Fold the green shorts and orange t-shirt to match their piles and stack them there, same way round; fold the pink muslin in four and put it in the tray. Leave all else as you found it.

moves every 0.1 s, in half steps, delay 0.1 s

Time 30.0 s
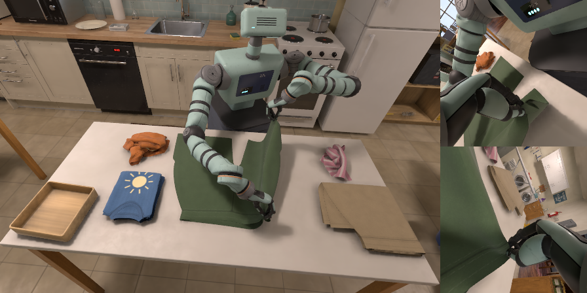C544 R543678348514594468598483494000t513541601i519548605m504546604e478655424 L566653454513599498597487481000t512470605i518459605m502460605e647624474

hold
hold
R501496504 L501496504
hold
R501496504
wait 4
B497495502
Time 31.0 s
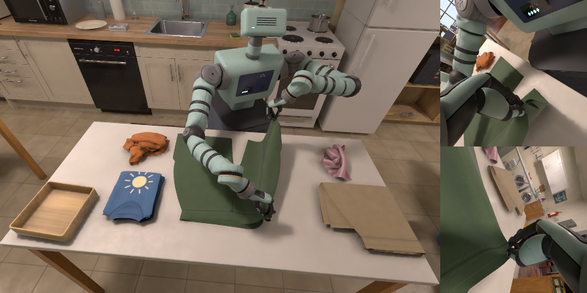C544 R543678349514594468598483494000t513541601i519548605m504546604e478655424 L566653454513599498597487481000t512470605i518459605m502460605e647623474

B491486504
L495496503500500498500 B485476507
B479466510
B474458512
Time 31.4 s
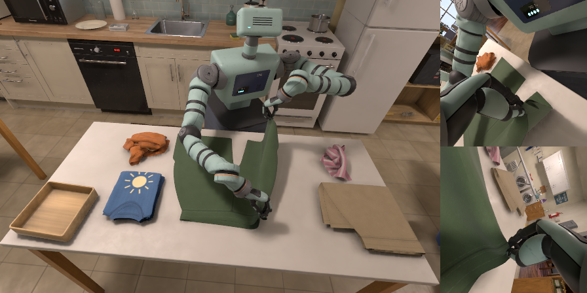C544 R536678351515594468598483496000t513541601i519548605m504546604e469655425 L557653457513599498598487483000t512470605i518459605m502460605e637623479

R493496503 B471452513
L498498502 B469448515
B467445516
B467445516
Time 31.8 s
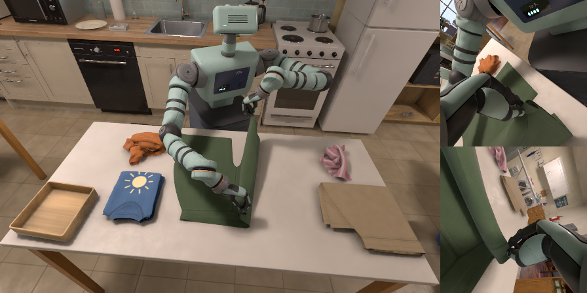C544 R518678356516594469599483500000t513541601i519548605m504546604e448655426 L534653462513599499598487487000t512470605i518459605m502460605e613623488

B468447515
B470450514
B473456513
B478463511
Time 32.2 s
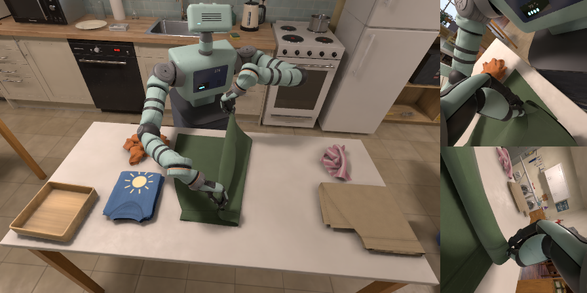C544 R500678359518594470598482504000t513541601i519548605m504546604e428655427 L511653466514599499599486492000t512470605i518459605m502460605e590623496

B483471508
R506496502500500500500 B488481505
B494491502
hold
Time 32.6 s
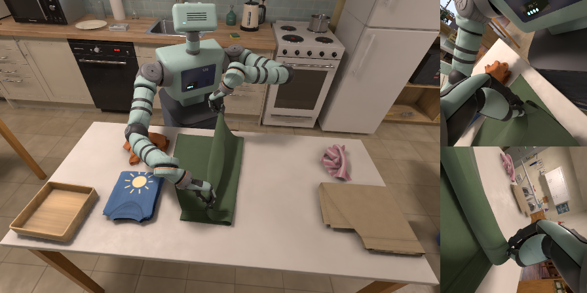C544 R492678360519594470598482506000t513541601i519548605m504546604e420655427 L502653468514599500599486493000t512470605i518459605m502460605e581624499

hold
hold
Li496524486
hold
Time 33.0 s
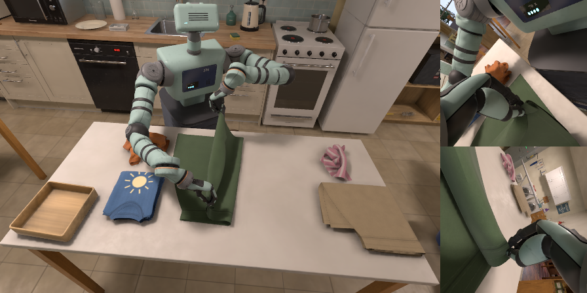C544 R493678360518594470598482506000t513541601i519548605m504546604e419655427 L503653467514599500599486493000t512470605i518459605m502460605e581623498

hold
hold
hold
hold
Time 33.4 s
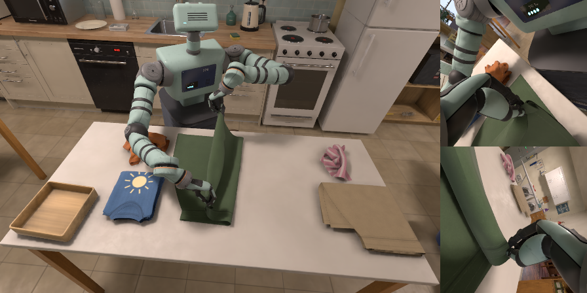C544 R493678360519594470598482506000t513541601i519548605m504546604e420655427 L503653468514599500599486493000t512470605i518459605m502460605e581623498

hold
hold
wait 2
Le493528494
Le486554490
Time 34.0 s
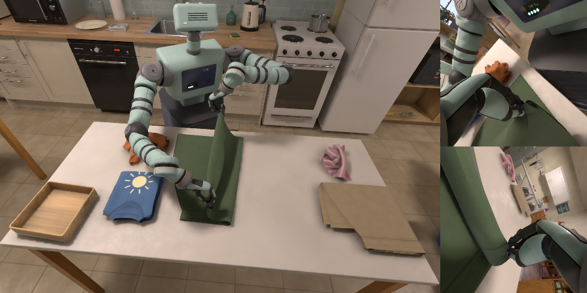C544 R493678360519594470598482506000t513541601i519548605m504546604e420655427 L503653468514599500599486493000t512470605i518459605m502460605e580626498

Le482562489
R499496504 L495500505499500498500e481542486
R497498503499500496500 L484502504500500494500e482514484
R496500501500500494500 L472506504499498489500
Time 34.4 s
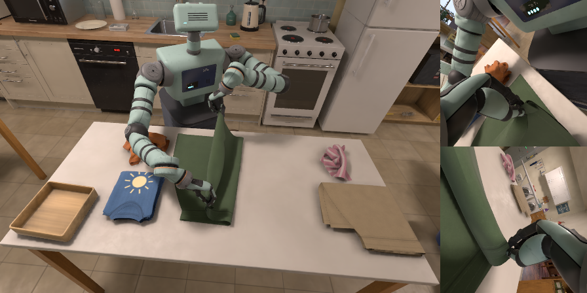C544 R493678360520593470598481506000t513541601i519548605m504546604e419655427 L501654468515599500599485493000t512470605i518459605m502460605e576634495

R492500500498500491500 L463510504498498485500
R492502500499498489500m500492496 L457516505499498483500
R492504500499498487500 L451518505499496481500
R494508500499500487500 L451522505497496481500
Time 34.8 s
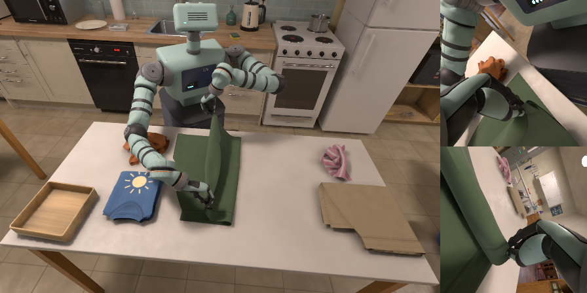C544 R491680359527591470596474507000t512541601i519548605m503546604e418658428 L492657468528596500596472495000t512470605i518459605m502460605e567629488

R494506500499500487500 L453524503497498481500
R494506500499500487500t505524485 L457524505497498481500
R493506502499498487500 L459526505498498479500
R491508502499498489500 L461530506497498481500
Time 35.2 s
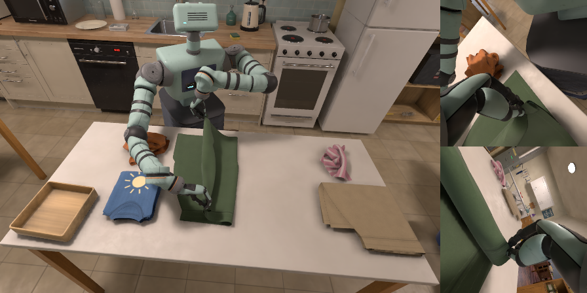C544 R490682359536588470593465507000t512541601i519548605m502546604e417661430 L483664468544590499590456497000t512470605i518459605m502460605e554624481

R492508500497500489500 L463530504499498483500e447504483
R494508500499500489500 L468532503498498485500
R496510501499498489500 L470534504498498485500
R496512501498498491500 L470538504499498487500
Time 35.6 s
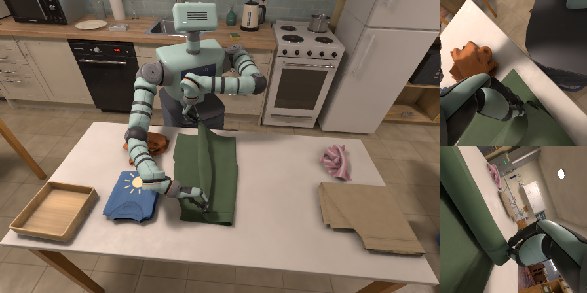C544 R489685358543585470590457508000t512541601i519548605m502546604e417664432 L476671468555584500583445499000t512470605i518459605m502460605e542624478

R494510500498500491500 L470540502499498487500
R494510500499500489500 L472542503498498485500
R493510502499498489500 L472544503498498485500
R495512503498498491500 L477544502499498487500
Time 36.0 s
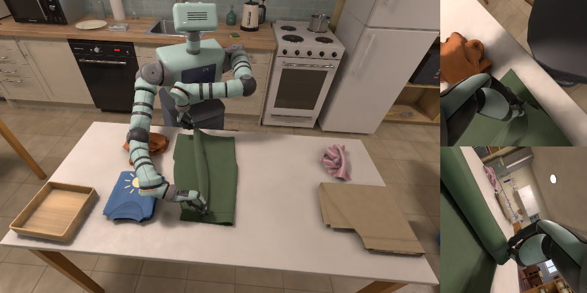C544 R487688358550581470586450509000t512541601i519548605m502546604e417667433 L469681468564577501577436500000t512470605i518459605m502460605e531626476

R496510501498500491500 L481540501499500489500m502511494
R498508501500500494500 L487534503498500491500
R499506502499498496500 L491526504498500491500
R499502502 L495514503
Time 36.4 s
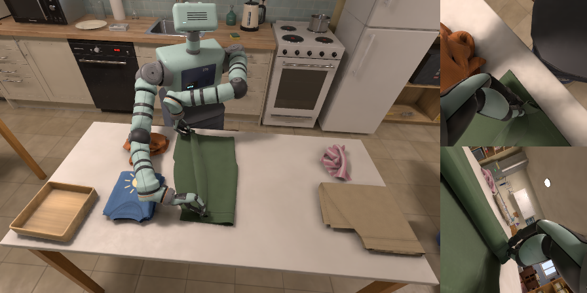C544 R487690357554578470583446510000t512541601i519548605m502546604e419668434 L466689468570571501571430501000t512470605i518459605m503459605e523629476

Lm501512493
hold
hold
hold
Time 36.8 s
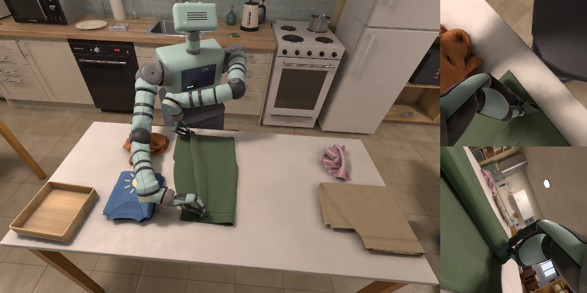C544 R487691357555578470583446511000t512541601i519548605m502546604e419668434 L466690468571571501571429501000t512470605i518459605m504460605e522630476

Le500514500
Le501532502
L499498504
R499494504 L493498504
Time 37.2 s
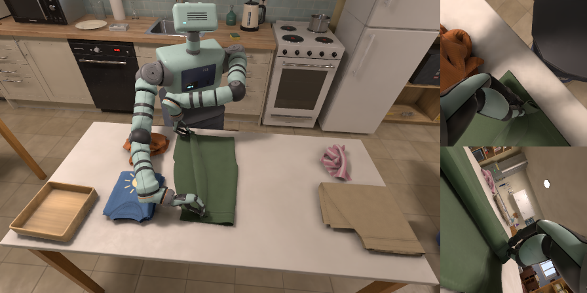C544 R487691357555578470583446511000t512541601i519548605m502546604e419668434 L466690468570571501571430501000t512470605i518459605m504459605e523634477

L489500503
R497496503 L486500504e487510503
L488498505e489514503
Le496510501
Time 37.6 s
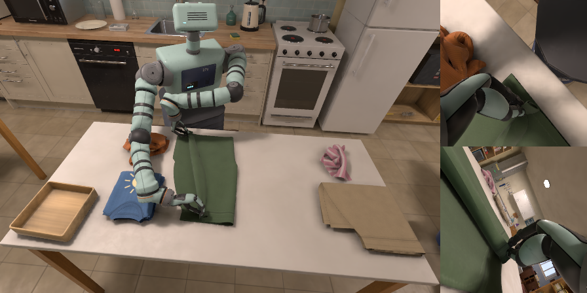C544 R486691357555578470583446511000t512541601i519548605m502546604e418668434 L463691468571571501571429501000t512470605i518459605m504459605e520635477

hold
hold
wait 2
Rt504521487i497481491m501493497 Lt505464481i496521488m501510494
R501494504t502505497i498494497m501503500 L499496502t502481492i498506497m500497499e498490499
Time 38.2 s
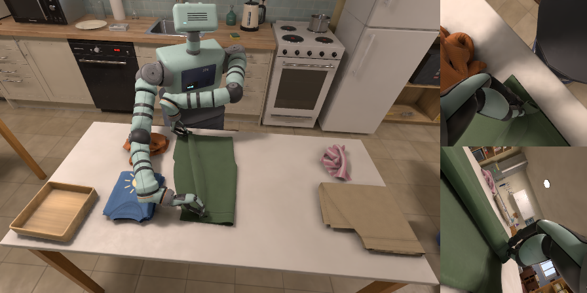C544 R486691357555578470583446511000t512541601i519548605m502546604e418668434 L463691468571571501571429501000t512470605i518459605m504459605e520635477

Rt500481503i499512501m501515502 L499494502t501507499i500482502m500480501
R499494504t500469503i499521500m501520501 Lt500522499i500474500m500476500
R499494504t501467502i499522500m501517501 L501494504t501527499i500476499m501474499
Rt500479500i499513499m500512500 L501494502t500519500i500483498m501485499
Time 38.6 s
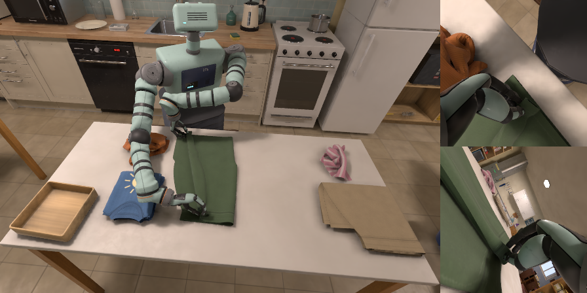C544 R486690357555578470583446511028t513521604i518562606m503561605e418668434 L463690468571571501571429501026t513480605i518441606m503440606e520634477

R501494502t500492500i499504500 Lt500507500i500493499m500493500
Rt500499500m500503500 L499496502i500498500m500499500
R499494504 L499494502t500499500
R499492504t500501500
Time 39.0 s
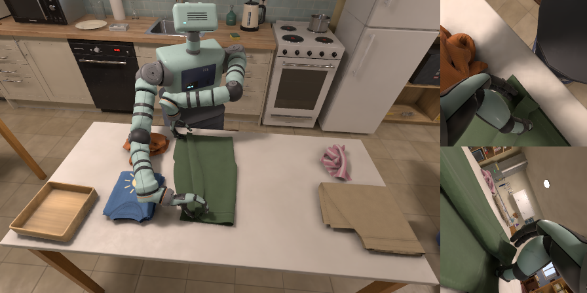C544 R486690357555578470583446511049t513508604i517570605m503570605e418668434 L463690468571571501571429501049t513492605i518430605m503430605e519633477

hold
L501494504
R501494504
hold
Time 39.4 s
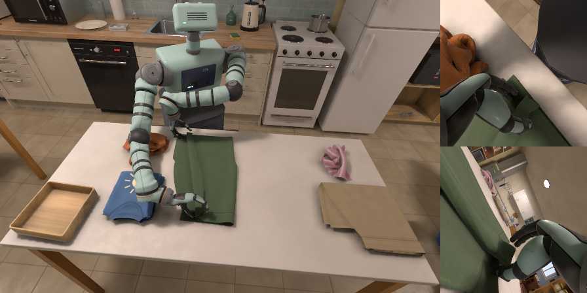C544 R486689357555578470583446511048t513509604i517570605m504570605e418668434 L463689468571571501571429501048t513491605i518430605m504430605e519633477

R499494504 L499494502
hold
hold
R501494502 L501496502
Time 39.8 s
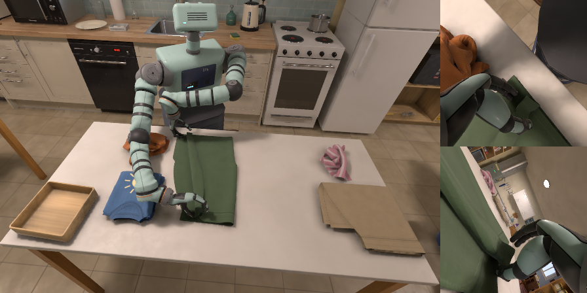C544 R486689357555578470583446511048t513509604i517570605m504570605e417668434 L462689468571571501571429501048t513491604i518430605m504430605e519632477

hold
hold
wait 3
R496482505501502504500 L497484503501500504500e505486497
R492468506502504509500 L495470503499500510500e509468496
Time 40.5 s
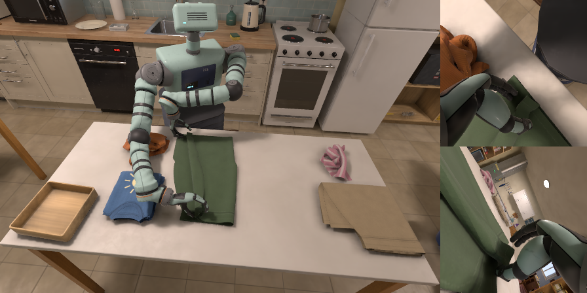C544 R486689357554578470584446510048t513509604i517570605m504570605e417668434 L462688468570571501571430501048t513491604i518430605m504430605e520631477

R488454505502506515500 L494458500499498518500e522462496
R488444507500506521500 L496448501500498523500e532464497
R487450509504508522500 L502448501499498525500e544480498
R487454509507508521500 L509450498499498527500
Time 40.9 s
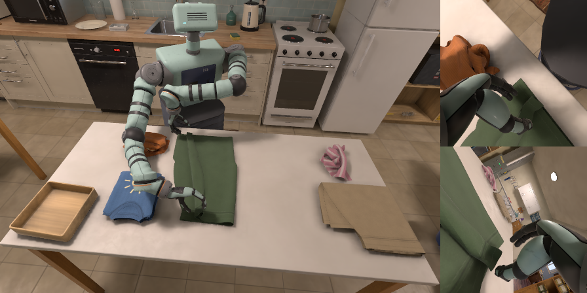C544 R483679358542585468590457506048t513509604i517570605m504570605e410663431 L461679468560580501580440502048t513491604i518430605m504430605e527623476

R488456511507508519500 L518454495499496527500
R487460515508508517500 L529454492499494527500
R486462519510508517500 L541456489499494527500
R488464521510510517500 L551458487499494527500
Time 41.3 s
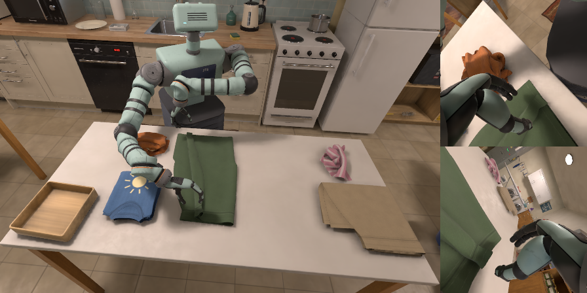C544 R479671360528592471595470497048t513509604i517570605m504570605e405655429 L465670466541591501591459505048t513491604i518430605m504430605e542625477

R491468524508510517500 L563462484499494527500
R492470529508508517500 L574464481499494527500
R491474531510508517500 L583468480499494527500
R491480533510508515500 L591474478499494525500
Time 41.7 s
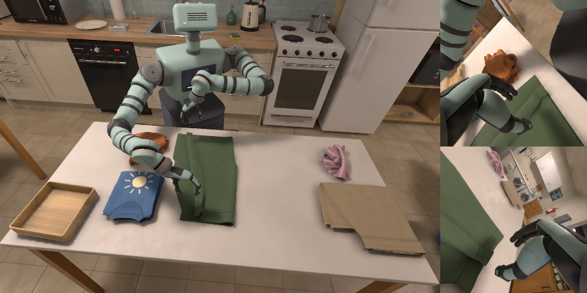C544 R476665365513596475598484489048t513509604i517570605m504570605e401649428 L479662462521598501597479510048t513491604i518430605m504430605e562631485

R493484533508508515500 L593480479500494523500e578544555
R494488529508506515500 L589484479498494520500e566542554
R495490524507504510500 L573490483498496516500
R498494520504504507500 L555494489499498510500
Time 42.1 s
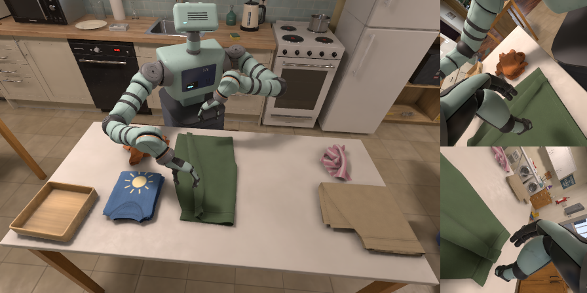C544 R474663372501598481598496482048t513509604i517570605m504570605e399645427 L498658457503600500599497515048t513491604i518430605m504430605e577639497

L529494494501498504500
L508496500
hold
hold
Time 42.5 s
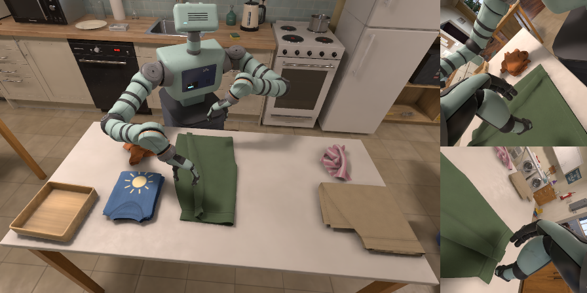C544 R474663373499598482598498481048t513509604i517570605m504570605e399644427 L503658455500600500599500516048t513491604i518430605m504430605e580640499

R513498514503498503500t500497500i500503500m500503500 L493502494499500504500t500503500i500497500m500497500
R526502526504494507500t500492500i500508500m500508500 L486510484498500508500t500509500i500492500m500492500
R535508537505492512500t500489500i500510500m500510500 L480518476499500510500t500511500i500490500m500490500
R541512545506488514500t500492500m500508500 L474524468498498514500i500492500
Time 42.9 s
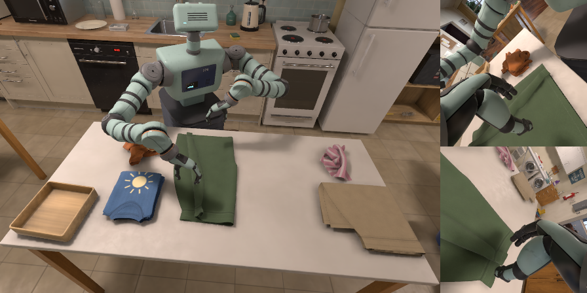C544 R477664377495599484599502484058t513504604i517575606m504575605e402643426 L501660452496600500599504516058t513496605i518425605m504425605e577643497

R543518547508486517500 L469530464496498515500
R539524546507486519500 L466534465495498517500
R532528542509486519500 L466538467495498519500
R525530536509484519500 L465542469495498519500
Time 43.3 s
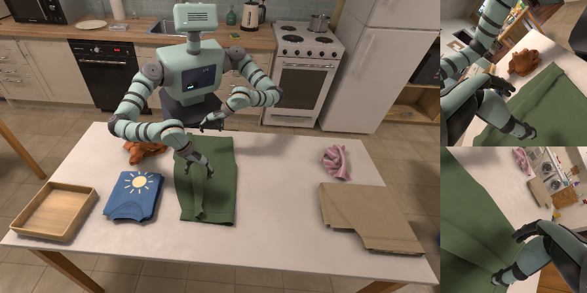C544 R486669386483598489599516494069t513498604i517580605m503580605e410643424 L494667444484599498597516517070t513502604i518419605m504420605e570654496

R518534530509484519500 L466544474495498519500
R514536525509484519500 L469544479495498517500
R510538517509486519500 L469546485495496517500
R505538512508486517500 L470546489495496517500
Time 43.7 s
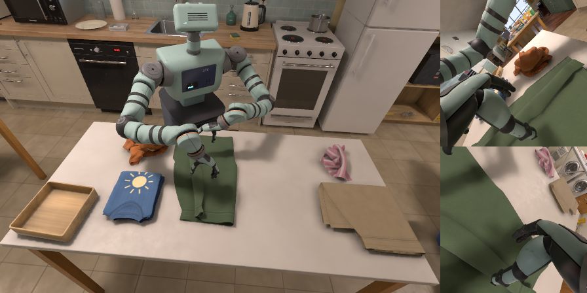C544 R489678392470595493595531508069t513498604i517580605m503580605e418644423 L486677438471595495594530517070t513502604i518419605m504420605e562666497

R498538508505490512500 L473544492496498513500
R491538504502496507500 L474540495
R485532500 L480532498499500502500e472524504
R485522500 L487522503
